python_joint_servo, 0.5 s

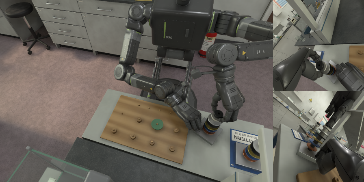R joints 54 8 -56 95 25 -36 16, 550 170 824, 39 50 -77, 46 62 63, 0, tips 21 44 80, 17 47 124, 6 43 74, -10 40 66, -22 39 60. L joints 120 42 -96 107 70 -101 100, 539 215 954, 0 -1 -100, -77 -63 0, 29, tips 15 -24 124, 24 -68 125, 6 -68 125, -10 -40 66, -21 -39 59. Torso joints 173. Base. Camera 925 40 1513, -58 -21 -78, -28 96 -5
right.servo_j([0.939, 0.138, -0.977, 1.653, 0.442, -0.631, 0.277])
right.gripper.move(0.000)
right.move_thumb(0.021, 0.044, 0.080)
right.move_index(0.017, 0.047, 0.124)
right.move_middle(0.006, 0.043, 0.074)
right.move_ring(-0.010, 0.040, 0.066)
right.move_little(-0.022, 0.039, 0.060)
left.servo_j([2.095, 0.728, -1.668, 1.872, 1.221, -1.760, 1.750])
left.gripper.move(0.029)
left.move_thumb(0.015, -0.024, 0.124)
left.move_index(0.024, -0.068, 0.125)
left.move_middle(0.006, -0.068, 0.125)
left.move_ring(-0.010, -0.040, 0.066)
left.move_little(-0.021, -0.039, 0.059)
torso.move(0.173)
base.move(0.000, 0.000, 0.000)

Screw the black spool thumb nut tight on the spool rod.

right.servo_j([0.931, 0.140, -0.986, 1.640, 0.442, -0.636, 0.274])
right.move_thumb(0.022, 0.044, 0.080)
right.move_index(0.021, 0.031, 0.116)
left.servo_j([2.121, 0.671, -1.703, 1.820, 1.268, -1.837, 1.886])
left.gripper.move(0.011)
left.move_thumb(0.017, -0.037, 0.122)
left.move_index(0.023, -0.062, 0.124)
left.move_middle(0.006, -0.062, 0.124)
left.move_ring(-0.010, -0.040, 0.063)
left.move_little(-0.021, -0.039, 0.057)
torso.move(0.171)
